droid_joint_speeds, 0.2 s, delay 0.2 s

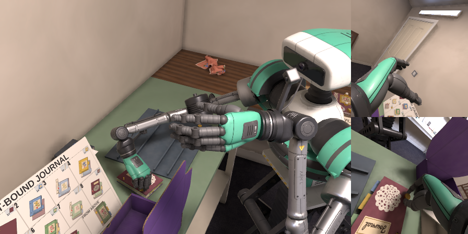R joints 58 28 -49 54 88 -97 -105, 517 -191 43, 1 1 -100, -52 85 1, 7, tips 15 31 125, 15 63 126, 6 44 74, -10 41 66, -21 39 60. L joints 59 30 -7 131 24 -84 99, 500 179 610, 73 -67 -11, -68 -70 -22, 96, tips 15 12 123, 21 -106 124, 4 -106 125, -13 -107 122, -28 -104 102. Torso joints 291. Base. Camera 708 705 979, -27 -79 -56, -96 28 6

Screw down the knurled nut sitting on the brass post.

[-0.20, 0.17, 0.14, 0.30, 0.02, 0.27, 0.47, 1.00, 0.000, 0.036, -0.012, 0.005, -0.033, -0.017, 0.000, 0.000, -0.005, 0.000, -0.001, -0.013, 0.002, 0.000, -0.013, 0.00, 0.00, -0.01, 0.00, 0.00, 0.00, 0.00, 0.00, 0.000, 0.000, 0.000, 0.000, 0.000, 0.000, 0.000, 0.000, 0.000, 0.000, 0.000, 0.000, 0.000, 0.000, 0.000, 0.000, 0.000, 0.000, 0.00]
